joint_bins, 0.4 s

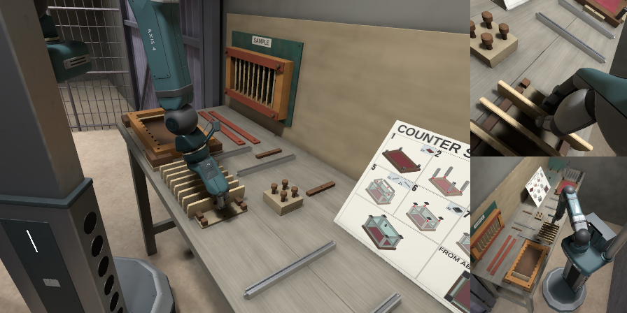R joints 108 65 104 -13 37, -66 -489 31, 39 0 -92, -72 -63 -30, 4, tips 15 37 124, 21 55 125, 4 56 125. Torso joints 870. Base. Camera -636 -565 482, 87 5 -49, 8 -100 3

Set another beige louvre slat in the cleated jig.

127 104 145 135 129 1 128 129 127 128 126 127 128 126 127 128 128 128 128
